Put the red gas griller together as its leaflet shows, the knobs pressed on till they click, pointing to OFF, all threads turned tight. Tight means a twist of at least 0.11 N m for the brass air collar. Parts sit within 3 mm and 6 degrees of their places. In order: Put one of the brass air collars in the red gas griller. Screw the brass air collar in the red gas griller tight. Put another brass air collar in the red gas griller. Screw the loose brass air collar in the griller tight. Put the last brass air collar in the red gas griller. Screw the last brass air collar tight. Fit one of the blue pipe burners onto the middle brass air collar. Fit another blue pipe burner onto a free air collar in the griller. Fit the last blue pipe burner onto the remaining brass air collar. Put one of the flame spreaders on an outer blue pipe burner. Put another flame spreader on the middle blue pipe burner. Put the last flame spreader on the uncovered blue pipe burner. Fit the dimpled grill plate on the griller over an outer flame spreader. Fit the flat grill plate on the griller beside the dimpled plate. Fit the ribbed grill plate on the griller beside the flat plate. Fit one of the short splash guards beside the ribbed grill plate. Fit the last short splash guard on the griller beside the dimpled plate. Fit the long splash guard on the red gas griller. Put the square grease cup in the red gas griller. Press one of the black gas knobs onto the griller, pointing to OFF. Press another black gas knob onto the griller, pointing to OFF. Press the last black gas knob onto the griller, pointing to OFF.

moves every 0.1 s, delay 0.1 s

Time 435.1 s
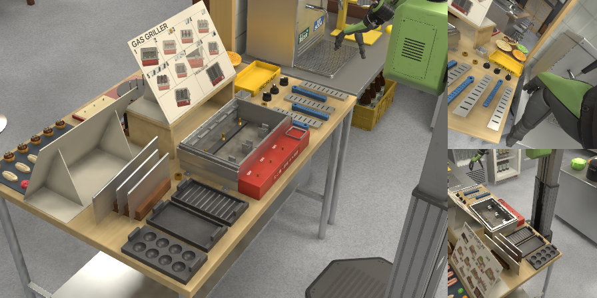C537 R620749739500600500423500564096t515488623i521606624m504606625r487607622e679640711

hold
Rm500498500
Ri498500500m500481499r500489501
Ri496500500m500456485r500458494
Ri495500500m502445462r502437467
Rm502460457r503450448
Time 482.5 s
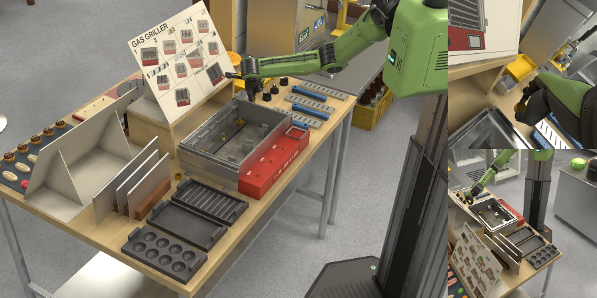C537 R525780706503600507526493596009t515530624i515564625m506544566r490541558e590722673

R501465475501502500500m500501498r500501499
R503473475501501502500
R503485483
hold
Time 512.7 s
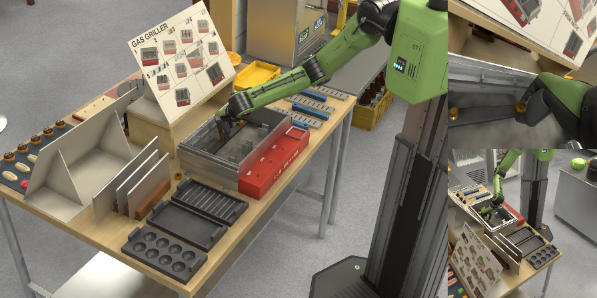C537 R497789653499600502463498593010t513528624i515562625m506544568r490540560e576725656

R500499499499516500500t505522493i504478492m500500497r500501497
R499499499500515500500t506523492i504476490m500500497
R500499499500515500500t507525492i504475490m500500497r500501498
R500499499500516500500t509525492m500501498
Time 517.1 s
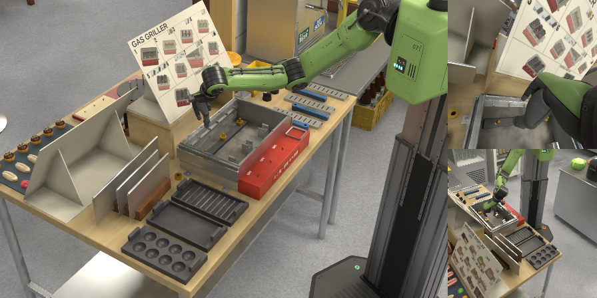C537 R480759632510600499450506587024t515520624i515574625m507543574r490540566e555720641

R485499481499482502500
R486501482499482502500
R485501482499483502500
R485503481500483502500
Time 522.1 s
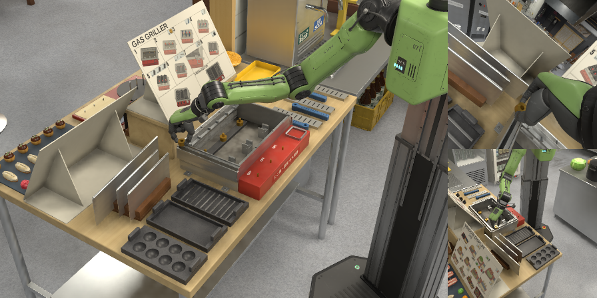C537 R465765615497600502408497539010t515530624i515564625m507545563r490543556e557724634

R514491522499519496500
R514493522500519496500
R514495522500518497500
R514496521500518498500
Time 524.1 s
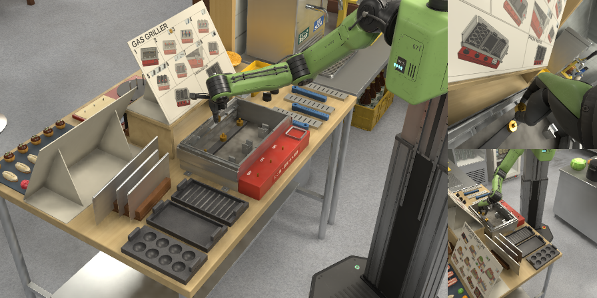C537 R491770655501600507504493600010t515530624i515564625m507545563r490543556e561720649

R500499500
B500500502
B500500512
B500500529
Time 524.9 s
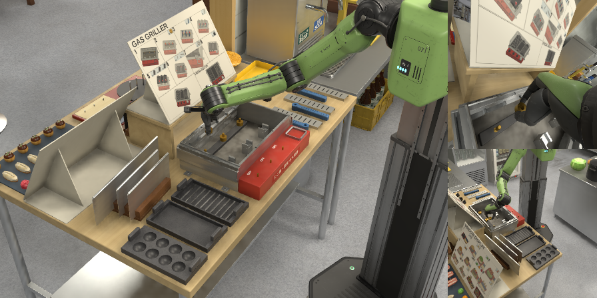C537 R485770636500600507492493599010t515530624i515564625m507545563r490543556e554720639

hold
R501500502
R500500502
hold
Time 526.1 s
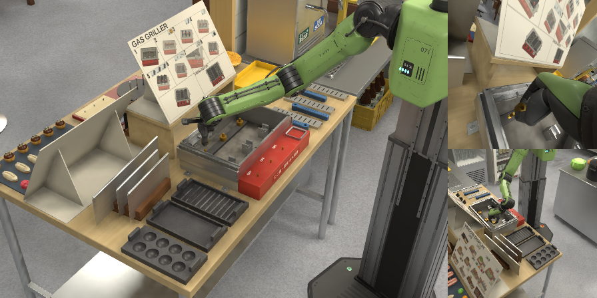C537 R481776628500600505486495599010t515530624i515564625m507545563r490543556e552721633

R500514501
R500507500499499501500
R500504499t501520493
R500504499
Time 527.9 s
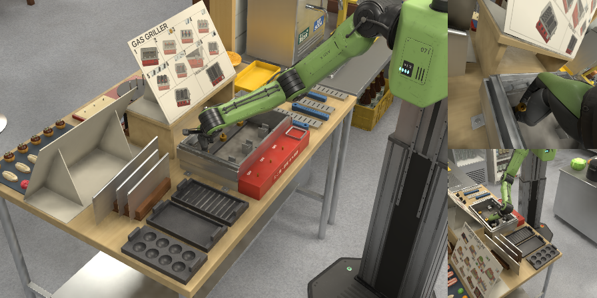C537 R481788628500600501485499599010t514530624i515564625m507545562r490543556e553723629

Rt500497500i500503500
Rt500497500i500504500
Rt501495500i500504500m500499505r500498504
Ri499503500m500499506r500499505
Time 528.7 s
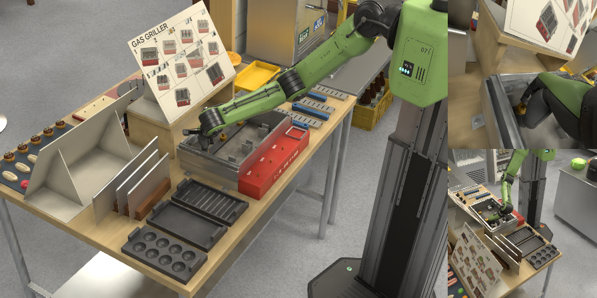C537 R481788628499600501486499599020t514522624i515570625m507544569r490542562e553723629

R498501498499492500500m500500502
R497501496499490500500i500501501
R497502495499489499500
R500502492499492499500
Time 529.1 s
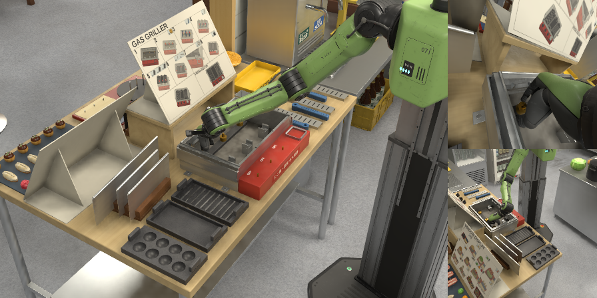C537 R481788627499600500476500597021t514522624i515572625m506543574r490540566e554723631

R504501489498497500500i500499500
R510500493499500500500
R514500497501500500500i500496499
R516501496i500492499
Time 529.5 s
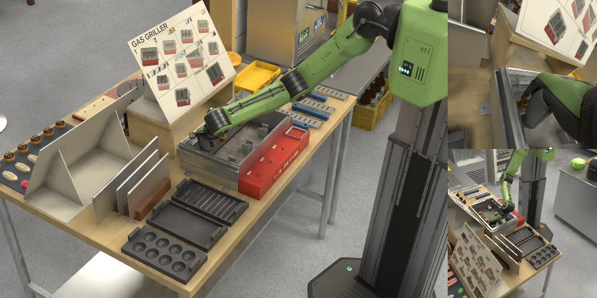C537 R482788625499600499470501595024t514522624i515578626m506544574r490540566e556724632

R514500492499500500500i500489498
R508500486498500500500i501488498
R503499483497500500500i502487498
R505499488498500500500i502488499
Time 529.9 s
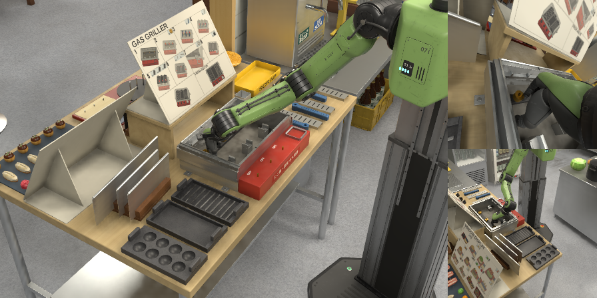C537 R488789623500600499470501595023t514522624i514576625m506544574r490540566e560726634

R509500500501500500500i501494499
R504502518504500499500i500502501
R491501527505500499500i500505501
R478500518502500500500
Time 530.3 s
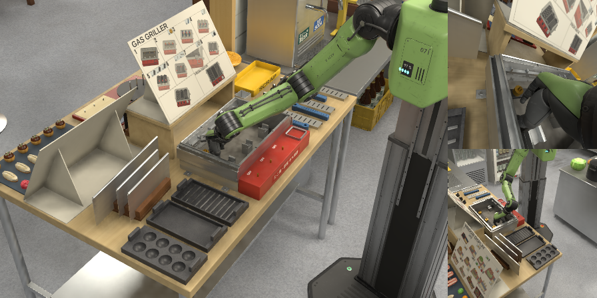C537 R490789623500600500470500595018t514522624i516567624m506544574r490540566e561726636

R472499501498500500500i499503500
R482499490497500501500
R497499489
R510499495i500499500
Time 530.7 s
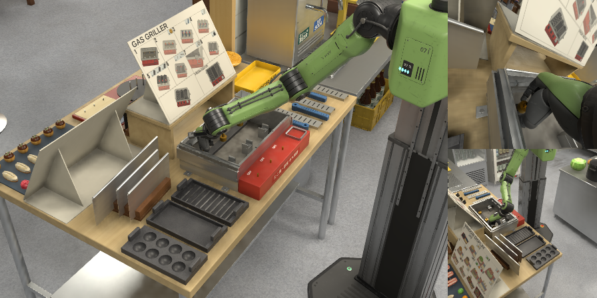C537 R481789626500600500470501595021t515522624i515572625m506544574r490540566e555724632

R516499499501500500500
R517500497i500492499
R514500491500500500500i500490499
R509500485498500500500i501489499
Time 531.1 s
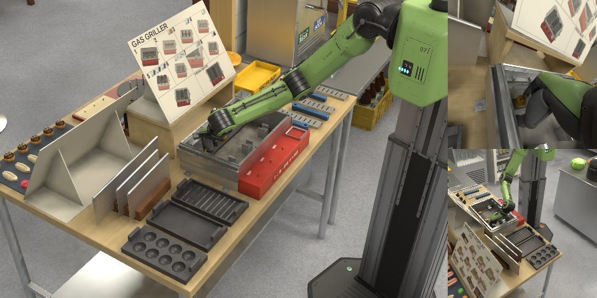C537 R485788625500600500470500595024t514522624i515578626m506544574r490540566e558725634

R504499483497500500500i502487499
R506499489i502487499
R509500501501500500500
R503502518504500499500i500502500
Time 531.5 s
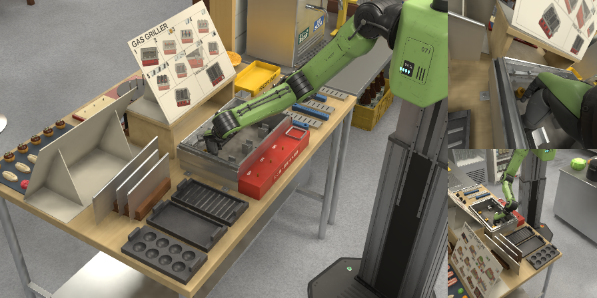C537 R488788620500600497470502595020t514522624i515569625m506544574r490540566e560727633

R490501527505500499500i500505500
R478500518502500500500
R473499501498500500500i499503500
R482499490497500501500
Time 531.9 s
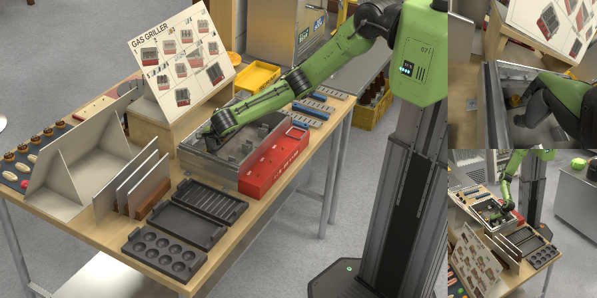C537 R486789628500600502470498595020t515522624i516570625m506544574r490540566e558725635

R498499488
R510499494
R516499499501500500500i500496500
R518500498i500492500
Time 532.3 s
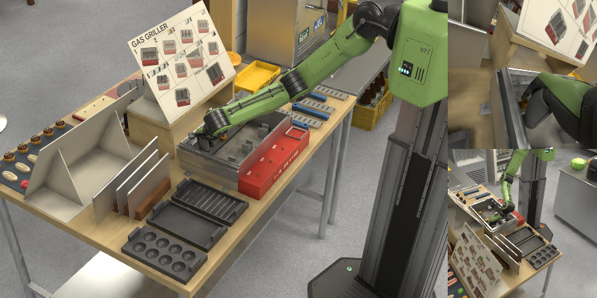C537 R482788624499600499470501595024t515522624i515578626m506544574r490540566e556724632

R515500492500500500500i500490499
R509500492i501488499
Ri502487499
Ri502488499
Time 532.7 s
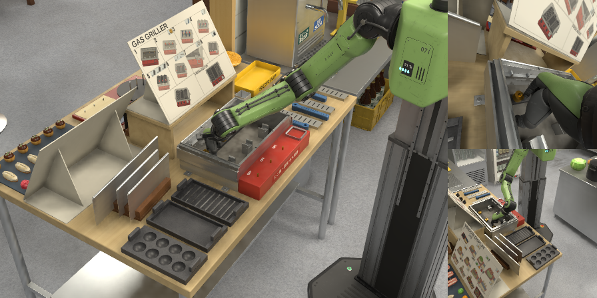C537 R488788623500600500470500595023t514522624i514576626m506544574r490540566e560726634

Ri502490499
hold
hold
R498499491498499500500
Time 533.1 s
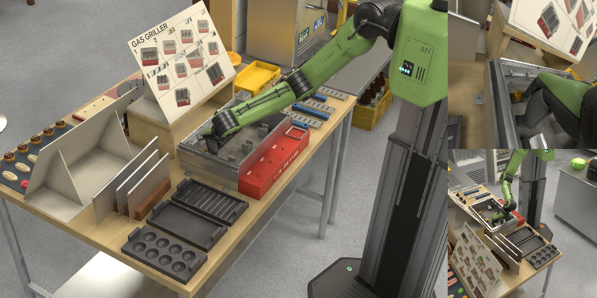C537 R488789623500600499471501596019t514522624i515568625m506544574r490540566e560726634

R499500487i501499499
R505499491
R511500502501500500500i500504500
R505501518504500500500i499506501
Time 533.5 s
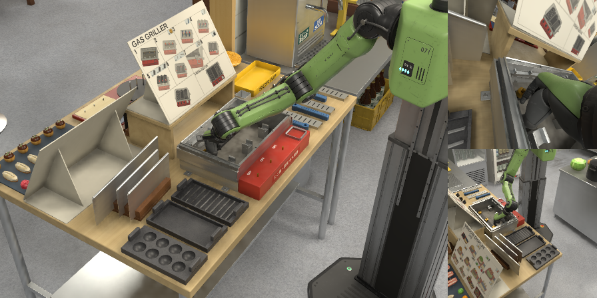C537 R488788620500600498470502595017t515522624i516565624m506544574r490540566e560727633

R491501527505500499500
R477501518502500500500
R471500501498500500500
R482499491497500501500
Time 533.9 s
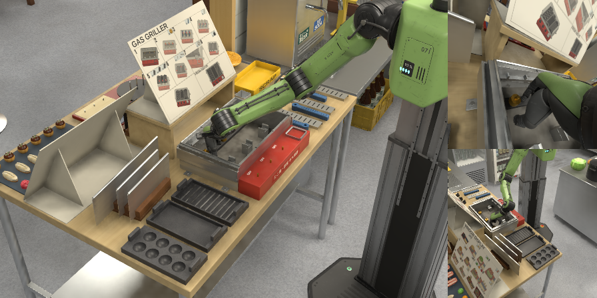C537 R486789628500600502470498595020t515522624i516571625m506544574r490540566e558725635

R498498489
R511499494
R516500499501500500500
R517500497i499493499
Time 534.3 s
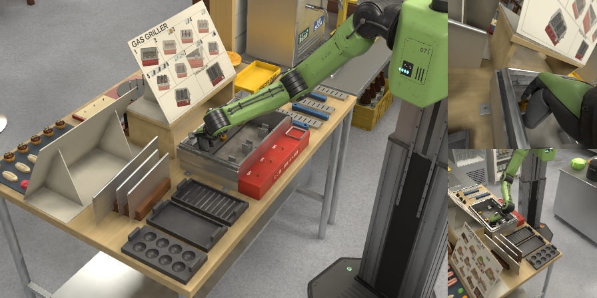C537 R482788624499600499470501595024t515522624i516577626m506544574r490540566e556724632

R515499491500500500500i499490499
R509499485498500500500i500489499
R504499483497500500500i501488499
R505499489i502488499
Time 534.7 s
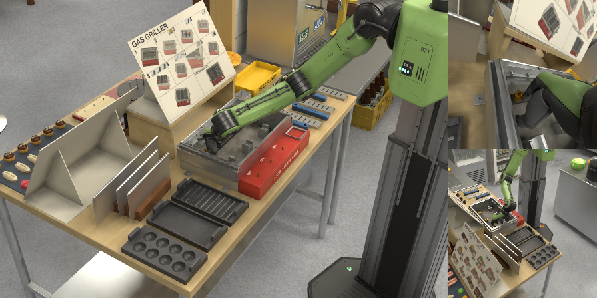C537 R488788623500600499470501595024t514522624i513577626m506544574r490540566e560726634

R509500501501500500500
R504502518504500499500i500501500
R491501527505500499500i500504500
R478500518502500500500i500504500
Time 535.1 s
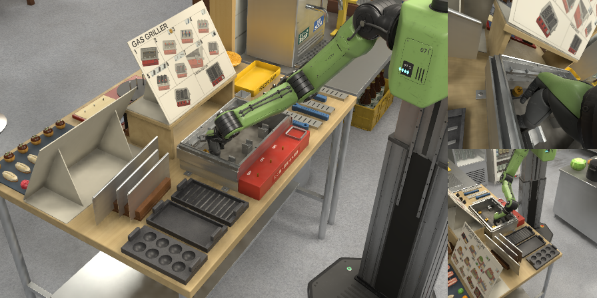C537 R490788623500600500470500595018t514522624i515567625m506544574r490540566e561726635

R472500501498500500500i500503500
R482499490497500501500
R498499489498499501500
R511499495
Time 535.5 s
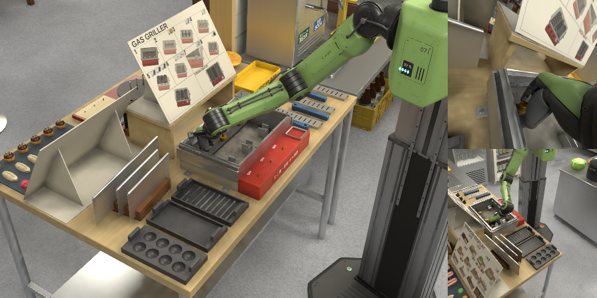C537 R481789626500600499470501595021t515522624i515572625m506544574r490540566e555724632

R516499499501500500500i500496500
R517500497i499492500
R514500491i499490499
R508500486498500500500i500488499
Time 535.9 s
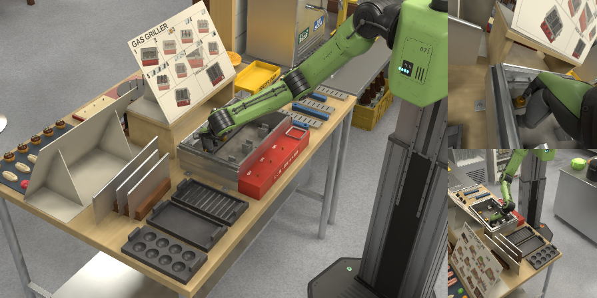C537 R485788625500600500470500595024t515522624i515579626m506544574r490540566e558725634

R504500484497500500500i502487499
R506499489i502487498
R509500500501500500500i502492499
R503501517504500499500i500501500
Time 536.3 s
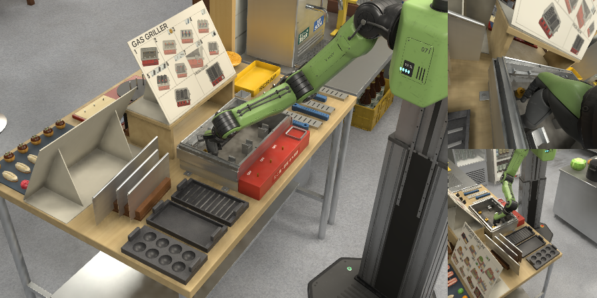C537 R489788620500600497470502595019t514522624i515567625m506544574r490540566e560727633

R491501527505500499500i499505501
R478500518502500500500
R472500501498500500500i500503500
R482499491497500501500
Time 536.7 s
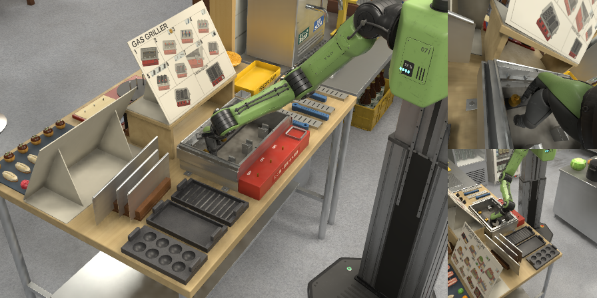C537 R486789628500600502470498595020t515522624i515570625m506544574r490540566e558725635

R498499489
R511499494
R516499499501500500500
R517500497i499493499
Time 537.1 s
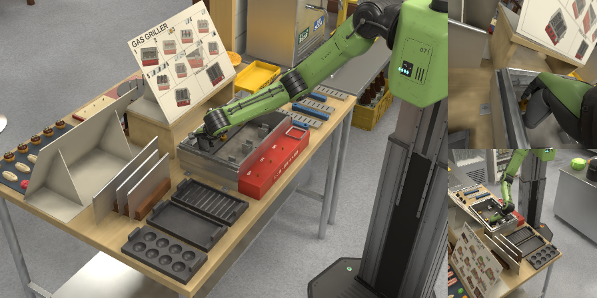C537 R481788624500600499470501595023t515522624i515576626m506544574r490540566e556724632

R514500492500500500500i499490499
R509500492i500489499
Ri501487499
Ri502488499
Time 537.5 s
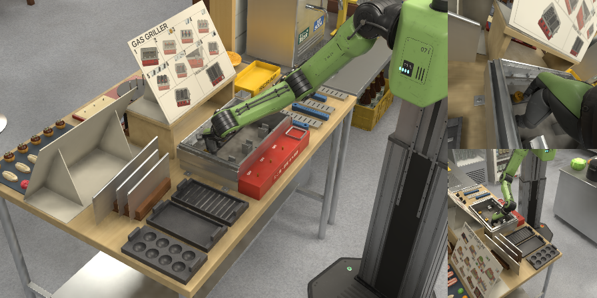C537 R488789624500600500470500595023t514522624i514576625m506544574r490540566e560726634

hold
Ri502492499
hold
R498499496
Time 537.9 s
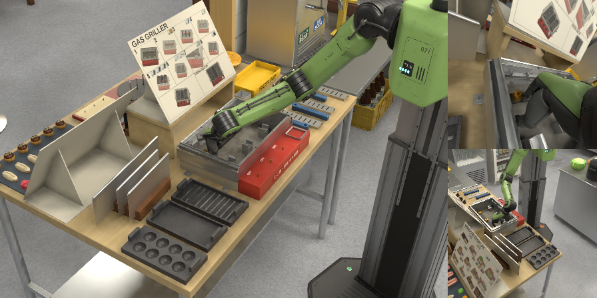C537 R488789624500600500471500596020t514522624i514570625m506544574r490540566e560726634

R498499492498499500500
R498499487497499501500i501498499
R504499491499499501500i501499500
R510500502501500500500i501502500
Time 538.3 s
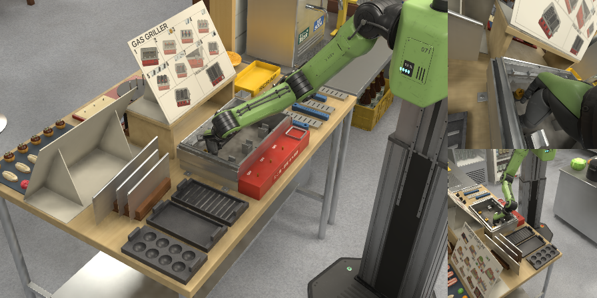C537 R488788621500600498470502595018t515522624i515565624m506544574r490540566e560726633

R504501518504500499500i499504501
R491501527505500499500i499505501
R477501517502500499500
R472500501498500500500
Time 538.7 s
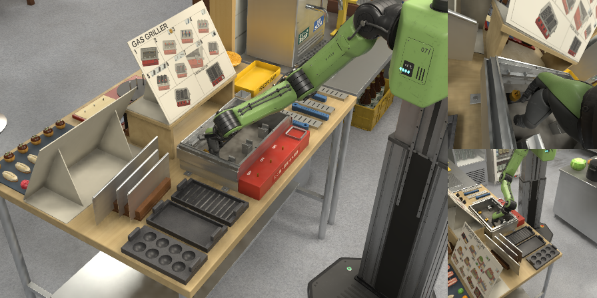C537 R488789626500600502470498595020t515522624i515569625m506544574r490540566e560725636

R482498490497500501500
R498498489
R511499494
R516500499i500496499
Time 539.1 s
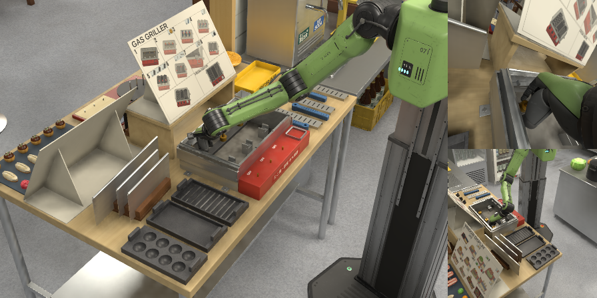C537 R481789625500600499470501595022t515522624i515573626m506544574r490540566e555724631

R517501498i499492498
R514500491i500489498
R509499485498500500500i501488499
R504499483i502488499
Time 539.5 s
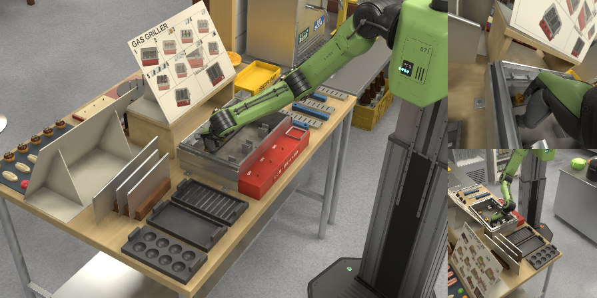C537 R487789624500600500470500595024t514522624i514578625m506544574r490540566e559726634

R505499490i502487499
R509500501501499500500i501493499
R504501518504500499500i500502500
R491501527505500499500i500505501
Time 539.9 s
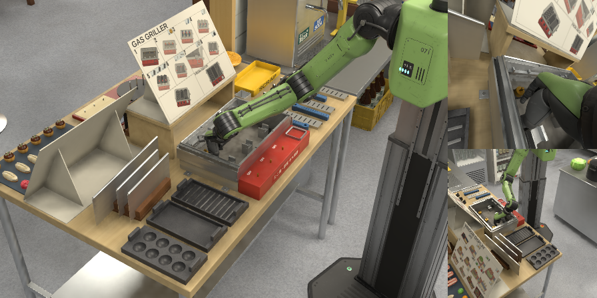C537 R490788620500600498470501595018t514522624i516565624m506544574r490540566e561727634

R478500517502500500500i500505501
R472500501498500501500
R482499491497500501500
R498499489i499500500
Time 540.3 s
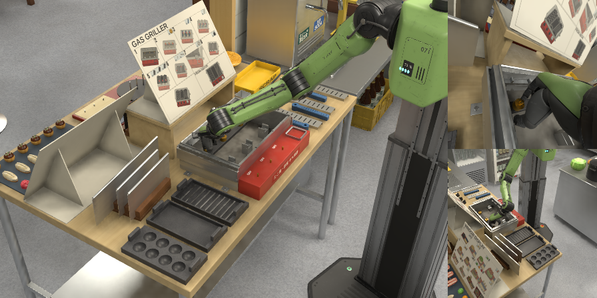C537 R482789627500600500470500595020t515522624i516571625m506544574r490540566e556724633

R510499494
R515499499501500500500
R517500497i500492499
R515500491500500500500i500490499
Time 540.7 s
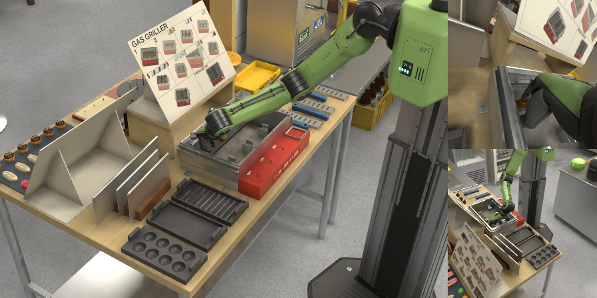C537 R483788625500600499470501595024t515522624i515578626m506544574r490540566e557725633

R509500485498500500500i501489498
R504499483497500501500i502487498
R506499489i502487498
R509500501501500500500
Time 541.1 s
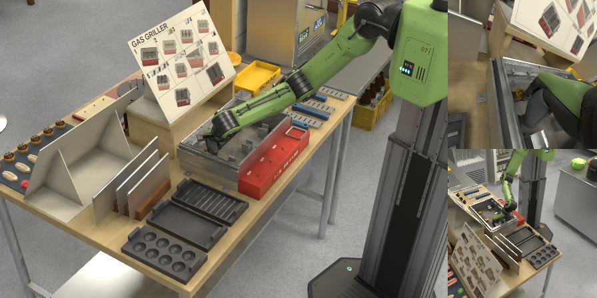C537 R488788621500600498470502595021t514522624i514572625m506544574r490540566e560726633

R503501518504500499500i500502501
R491501527505500499500i500505501
R478501518502500499500i500505501
R472500501498500500500
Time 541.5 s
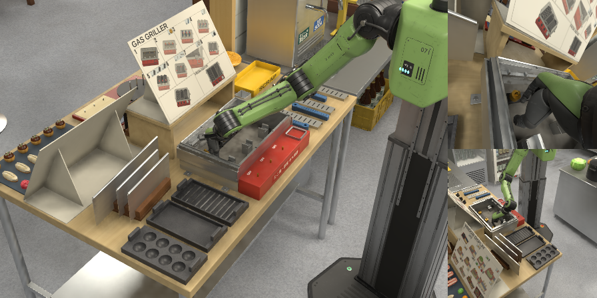C537 R488789626500600502470498595019t515522624i516569625m506544574r490540566e560725636

R482498490497500501500
R498498489
R510499495
R516500499501500500500
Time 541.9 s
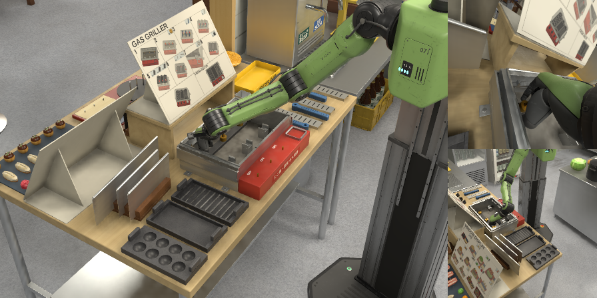C537 R481789625500600499470501595022t515522624i515575626m506544574r490540566e555724632

R517500497i499493499
R515500492500500500500i499490499
R509500492i500489499
Ri501488499
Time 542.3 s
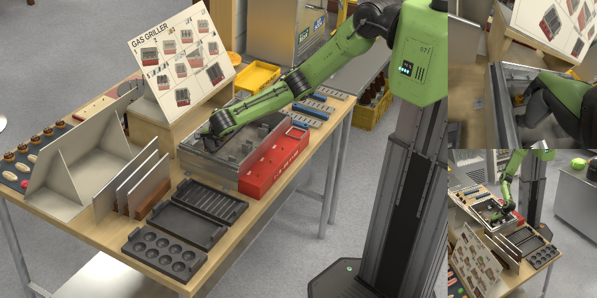C537 R487789624500600500470500595024t515522624i514578626m506544574r490540566e559725634

Ri502489499
hold
R498499497
R498499491498499500500i501496499
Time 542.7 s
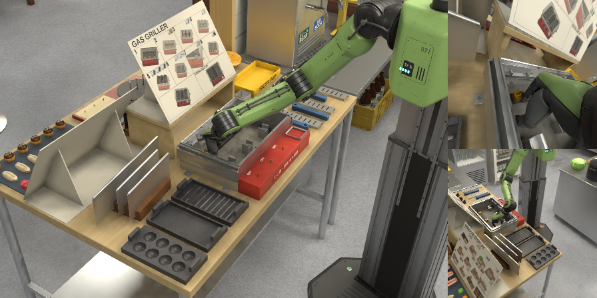C537 R488789623500600500471500596019t514522624i515568625m506544574r490540566e560726634

R499499486497499501500i501496499
R504499490498499501500i502495499
R510500501501500500500i501500500
R504501518504500499500i499504501
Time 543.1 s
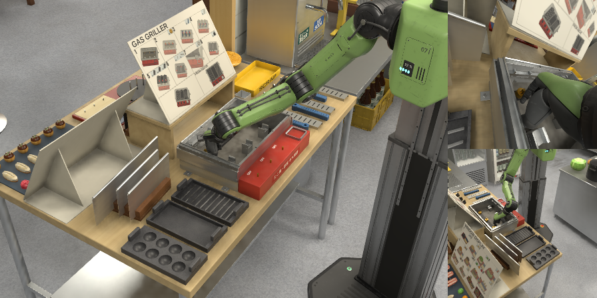C537 R488788620499600497470502595018t515522624i515566625m506544574r490540566e560727633

R491501527505500499500i499505501
R478501518502500499500
R472500501498500500500i500502500
R482498491497500501500
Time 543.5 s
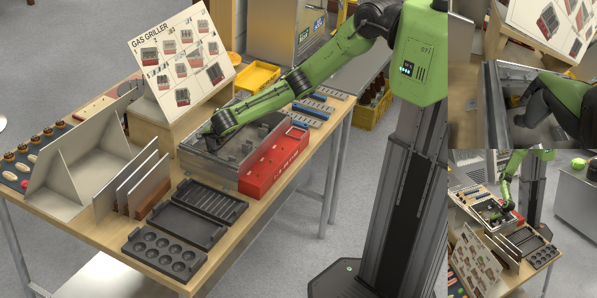C537 R486789628501600502470499595020t515522624i515570625m506544574r490540566e558725635

R498498489
R510499494
R516500499
R518501497i499493499
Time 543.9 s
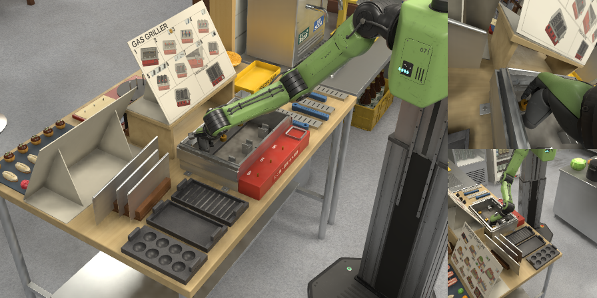C537 R482788624500600499470501595024t515522624i516577626m506544574r490540566e556724632

R516500491i499490499
R509499485498500500500i500488499
R504499484i501487498
R505499490i502487498
